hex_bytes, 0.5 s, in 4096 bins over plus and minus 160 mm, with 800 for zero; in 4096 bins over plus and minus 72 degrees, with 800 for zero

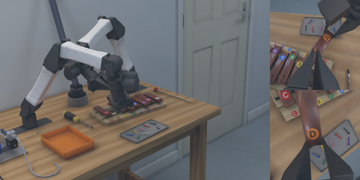R -88 692 1602, 17 93 33, 90 -28 33, 29. L -131 633 1684, 68 61 -41, -66 27 -70, 7. Camera 796, -1 36 93, 100 4 0

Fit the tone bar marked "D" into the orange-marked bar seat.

8088087FE7FA806800BF37BB8108117F67CD807FFF
